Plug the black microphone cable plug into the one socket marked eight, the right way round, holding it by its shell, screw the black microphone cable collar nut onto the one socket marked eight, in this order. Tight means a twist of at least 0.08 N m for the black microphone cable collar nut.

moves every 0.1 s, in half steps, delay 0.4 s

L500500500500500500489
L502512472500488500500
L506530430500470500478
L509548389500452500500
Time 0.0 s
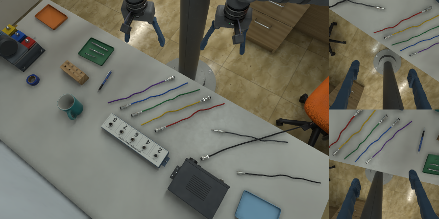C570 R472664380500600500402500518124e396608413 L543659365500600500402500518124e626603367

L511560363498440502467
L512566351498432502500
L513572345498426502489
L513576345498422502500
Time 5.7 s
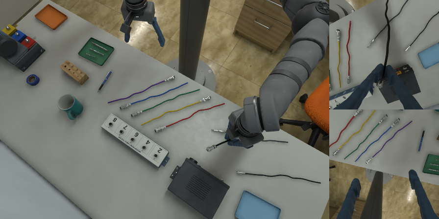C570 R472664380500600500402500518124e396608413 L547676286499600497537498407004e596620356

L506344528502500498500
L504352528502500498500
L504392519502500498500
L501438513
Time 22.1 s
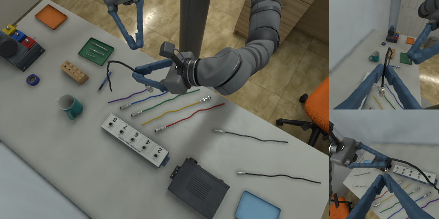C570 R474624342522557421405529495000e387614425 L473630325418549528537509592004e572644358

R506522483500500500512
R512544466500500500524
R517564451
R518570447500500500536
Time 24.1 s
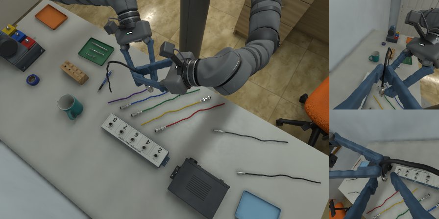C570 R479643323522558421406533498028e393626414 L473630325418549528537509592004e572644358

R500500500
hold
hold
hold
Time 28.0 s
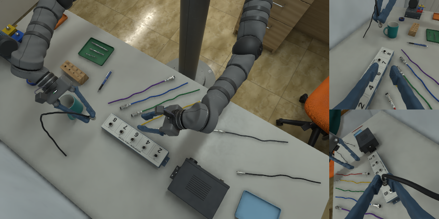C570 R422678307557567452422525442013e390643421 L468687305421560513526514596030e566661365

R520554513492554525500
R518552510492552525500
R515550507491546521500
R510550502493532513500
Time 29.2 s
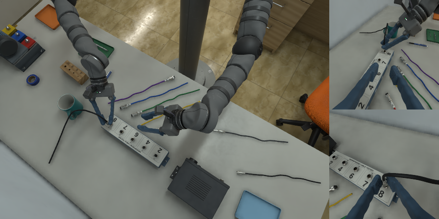C570 R428707310501571430400499497013e388652430 L468687305421560513526514596030e566661365

hold
R500504502
R502508502
R502512502
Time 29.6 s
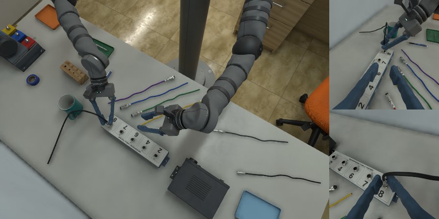C570 R428707310501571430400499497013e388652430 L468687305421560513526514596030e566661365

R502512500
R500508500
hold
hold
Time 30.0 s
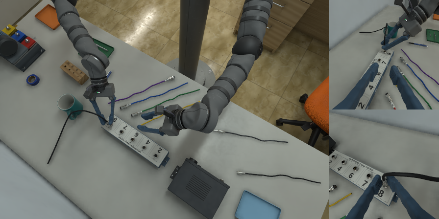C570 R428708311501571430400499497013e388652430 L468687305421560513526514596030e566661365

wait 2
R500502500
R500504502502502500500
R502506502
R502508500
R502510500
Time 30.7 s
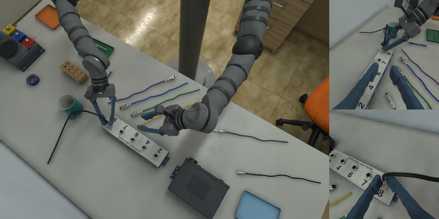C570 R428709311501571430400499497013e388653430 L468687305421560513526514596030e566661365

R500512500
R500510500
hold
hold
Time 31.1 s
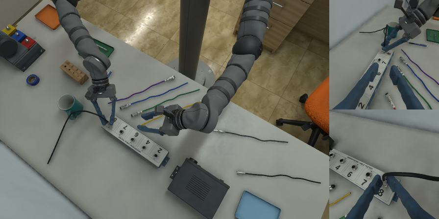C570 R428710311500572430400499498013e389653430 L468687305421560513526514596030e566661365

R500512500
R500518500
R500522500
R500528500
R500530500
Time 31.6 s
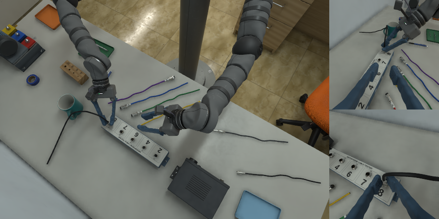C570 R428711311500572430400499498013e389654430 L468687305421560513526514596030e566661365

R500532502
hold
hold
hold
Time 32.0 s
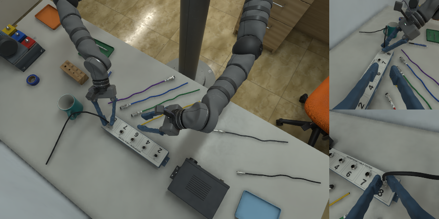C570 R428711311500571430400499498013e389654430 L468687305421560513526514596030e566661365

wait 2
R500518502 L527480500
R500508502 L555456502
R500504502 L578436501
R500500500 L587428504
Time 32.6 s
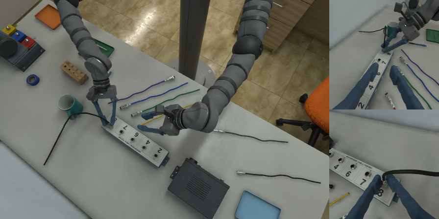C570 R428712311500571429400499498013e389655430 L468687305421560513526514596030e566661365

L589426504
R500500500500500500514 L591424504
L591424504
R500500500500498500500 L589424506
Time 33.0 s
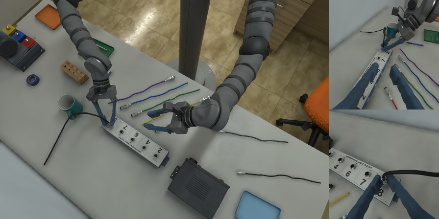C570 R428712311500571430400499498013e389655430 L475682305421560512525514596030e573662364

R500502500500492500500 L589426506e561474493
R500506498500482500500 L585430505e555474494
R502510498500464500500 L563448504
R504512499500448498500
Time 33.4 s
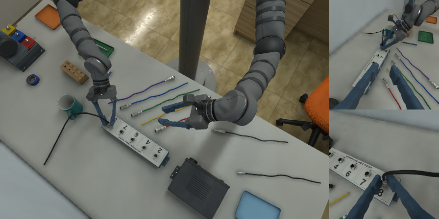C570 R428712311500571430400499498013e389655430 L491668306421560512525514596030e585660362

R503508497500438498500 L514488501
R501506496498436498500
R501502494497444497500
R503504495495456497500
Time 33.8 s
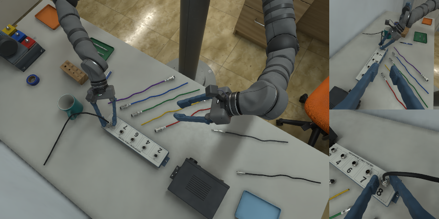C570 R428713311509572431401499486027e388654431 L503658306421560512525514596030e595657361

hold
hold
hold
R500500500500498500500
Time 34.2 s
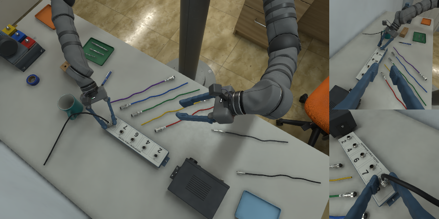C570 R428715310531572438411500455027e387651430 L504657307421560513526514596030e596656361

hold
hold
hold
R498500500502516500485
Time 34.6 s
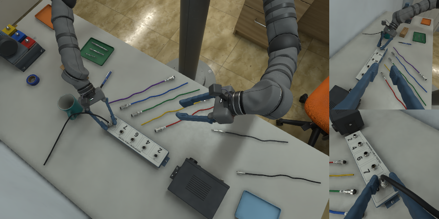C570 R429715310537570439415500448027e388652430 L504657307421560513526514596030e596656361

R496502499502532500500
R498502500500550500500e495500511
R498502500500560500500e504526511
R495498497498568502500e516554510
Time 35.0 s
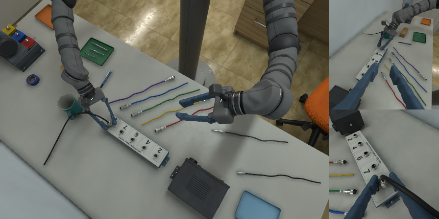C570 R429715310537570439414500448027e388652429 L504657307421560513526514596030e596656361

R495498497498574500500e533582501
R492500498498590500494e559604483
R490500500498608498500e584608456
R487498501497624497500
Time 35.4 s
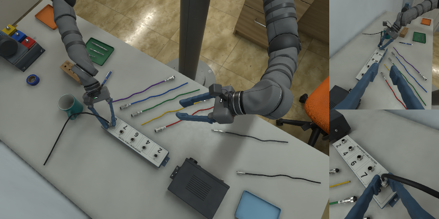C570 R429715310520571433404500472017e388652431 L504657307421560513526514596030e596656361

R487498503496632499500
R487498503496638499500
R488498506496638501500
R490496506496634501500
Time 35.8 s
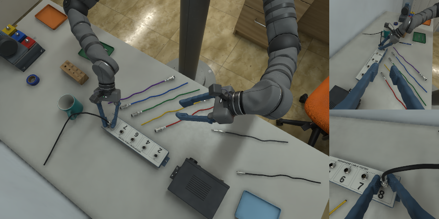C570 R427715310484572432402499521016e395665428 L504657307421560513526514596030e596656361

R494498509497626503500e694488386
R498498510499608504500
R502498509500586502500
R509498506500550502512
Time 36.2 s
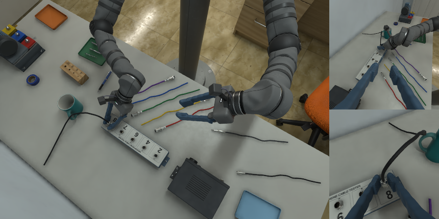C570 R426715311443572460443500582017e420679412 L504657307421560513526514596030e596656361

R512500501500508500500 L500500500
R513498495498466498500
R512498491498428498500e398556571
R515498489500402498500e351546593
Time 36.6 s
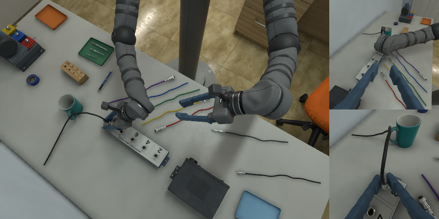C570 R423715312429571499498500600013e447676395 L504657307421560513526514596030e596656361

R510502494502382500500e313518609
R509506498504368501500e294482619
R513508499504360501500e295452625 L500500500
R516506502504360499500e313428626
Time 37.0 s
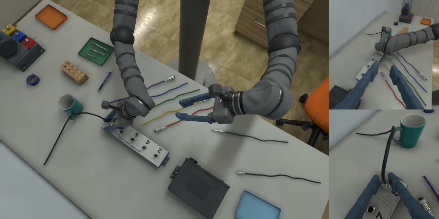C570 R425714311430570486481501598027e445677397 L504657307421560513526514596030e596656361

R518506502502366498500
R516500504502374498500e374408594 L500500500
R513498505500386498500e406412571
R509498506498398498500e432422548
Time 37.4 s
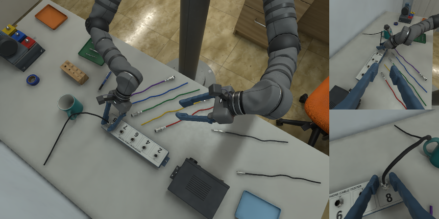C570 R425715309454570445423500564027e416678414 L504657307421560513526514596030e596656361

R507498506498408498500
R501498504498416498500
R500498502498428498500
R498496502496444499485
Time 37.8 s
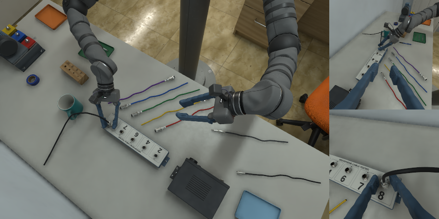C570 R428715309498572430400499503027e395665429 L504657307421560513526514596030e596656361

R498496498496478499500
R499498496498512500500
R500500498500544500500e502516511
R498500500500562500500e514546511
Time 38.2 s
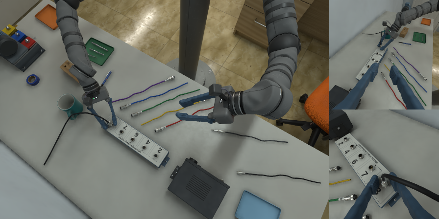C570 R429715310528572436408500460027e389656432 L504657307421560513526514596030e596656361

R495498497500574500500e533576510
R493498496498588500500e563608496
R490500498498606500494e591620470
R488498499496622499500e621618439
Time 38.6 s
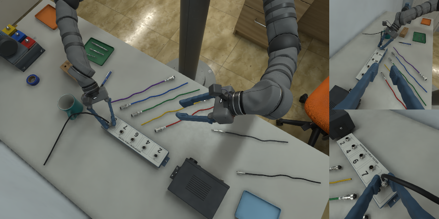C570 R429715310525571434406500465017e389656432 L504657307421560513526514596030e596656361

R487498501497634497500
R487498503494638499500
R487498505494640499500
R488498506496636501500
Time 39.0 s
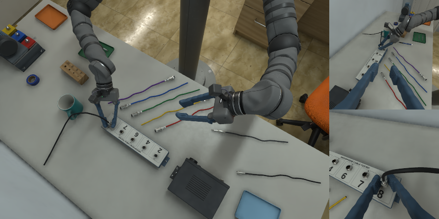C570 R428715310490572431401498513017e396670431 L504657307421560513526514596030e596656361

R492498508498630502500e700482378
R496498509499618504500e675442382
R504498509500596502500e634422399
R510498509500566502512
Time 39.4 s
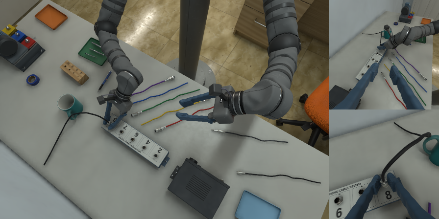C570 R426715310446572456437500577017e422685416 L504657307421560513526514596030e596656361

R516498504500524500500 L500500500
R515498497498484500500
R514498493498442498500
R514498491498412498500e381572592
